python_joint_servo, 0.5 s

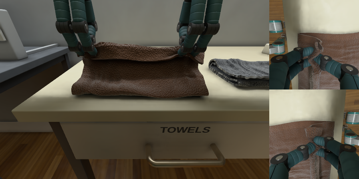R joints 103 57 -61 119 93 -98 -95, 425 -104 883, 0 0 -100, -100 0 0, 0, tips 0 -5 141, 12 7 143, -12 6 143. L joints 102 55 -58 118 -87 99 85, 424 92 885, -1 -1 -100, 100 -1 -1, 0, tips 0 6 141, 12 -8 143, -12 -7 143. Torso joints 381. Base. Head 0 30. Camera 185 0 929, 87 0 -50, 0 -100 0
right.servo_j([1.797, 1.002, -1.064, 2.078, 1.627, -1.705, -1.663])
right.gripper.move(0.000)
right.move_thumb(0.000, -0.005, 0.141)
right.move_index(0.012, 0.007, 0.143)
right.move_middle(-0.012, 0.006, 0.143)
left.servo_j([1.773, 0.958, -1.019, 2.063, -1.522, 1.733, 1.488])
left.gripper.move(0.000)
left.move_thumb(0.000, 0.006, 0.141)
left.move_index(0.012, -0.008, 0.143)
left.move_middle(-0.012, -0.007, 0.143)
torso.move(0.381)
base.move(0.000, 0.000, 0.000)
head.move(0.000, 0.522)

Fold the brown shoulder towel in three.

right.servo_j([1.757, 0.977, -1.096, 2.000, 1.555, -1.672, -1.736])
right.move_thumb(0.000, 0.025, 0.118)
right.move_index(0.012, -0.019, 0.128)
right.move_middle(-0.012, -0.019, 0.128)
left.servo_j([1.736, 0.938, -1.053, 1.985, -1.594, 1.698, 1.411])
left.move_thumb(0.000, -0.024, 0.118)
left.move_index(0.012, 0.018, 0.128)
left.move_middle(-0.012, 0.019, 0.128)
head.move(0.002, 0.521)
